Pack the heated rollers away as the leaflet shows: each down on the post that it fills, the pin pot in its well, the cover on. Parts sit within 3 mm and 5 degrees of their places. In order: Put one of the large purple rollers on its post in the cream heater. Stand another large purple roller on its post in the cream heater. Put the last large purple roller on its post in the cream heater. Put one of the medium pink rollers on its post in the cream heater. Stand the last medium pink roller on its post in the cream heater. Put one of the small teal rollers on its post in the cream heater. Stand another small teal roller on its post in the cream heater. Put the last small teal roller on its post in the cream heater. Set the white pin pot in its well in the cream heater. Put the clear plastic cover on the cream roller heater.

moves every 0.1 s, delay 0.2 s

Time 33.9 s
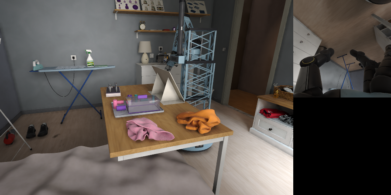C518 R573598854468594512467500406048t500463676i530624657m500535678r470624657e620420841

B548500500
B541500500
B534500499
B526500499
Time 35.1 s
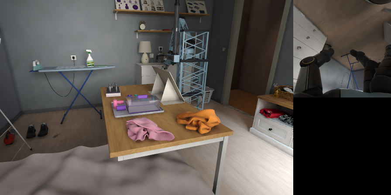C518 R565598888468594511468501405048t500463676i530624657m500535678r470624657e613420877

B526501535
B531501541
B536501546
B540502552
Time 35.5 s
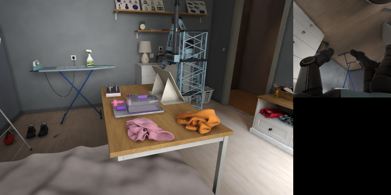C518 R556598891467594509474500403048t500463676i530624657m500535678r470624657e602420883

B544502557
R499500499 B547503562
B551503566
B554504570
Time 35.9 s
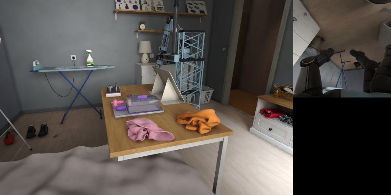C518 R537598894466594505487500401048t500463676i530624657m500535678r470624657e583420894

B557504573
B559504577
B561504578
B563505582
